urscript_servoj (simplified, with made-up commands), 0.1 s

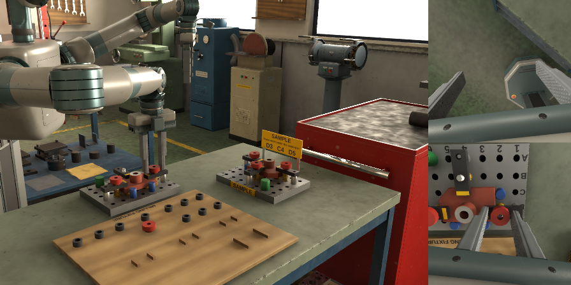R joints 100 46 -100 126 -86 83 134, 487 -201 80, 0 0 -100, 82 57 0, 41. L joints 119 46 -97 105 -68 98 -121, 556 260 273, 0 0 -100, 0 -100 0, 128. Torso joints 669. Base. Camera 684 -1389 540, -2 95 -31, 100 2 1
right: servoj([1.7471, 0.8007, -1.7467, 2.1953, -1.4997, 1.4554, 2.3408])
right: rq_move(172)
left: servoj([2.0689, 0.8085, -1.6971, 1.8250, -1.1805, 1.7123, -2.1185])
left: rq_move(0)
set_torso([0.669])
set_base([0.000, 0.000, 0.0000])

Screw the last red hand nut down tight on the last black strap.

right: servoj([1.7766, 0.8164, -1.7240, 2.1912, -1.4564, 1.4834, 2.2541])
set_base([0.000, 0.000, 0.0004])
